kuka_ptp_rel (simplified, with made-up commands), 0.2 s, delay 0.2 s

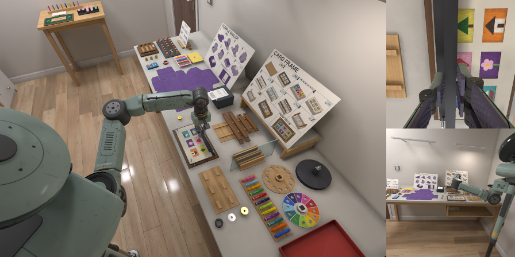R joints -34 104 87 94 -103 -91 -106, 747 -128 75, 1 0 -100, -72 69 -1, 15. Torso joints 618. Base. Camera 140 -405 920, 56 30 -77, 43 -90 -4

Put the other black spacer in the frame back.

PTP_REL {A1 -5.41, A2 0.14, A3 -1.24, A4 6.17, A5 -0.53, A6 0.53, A7 -1.18}
GRIP(8.6)
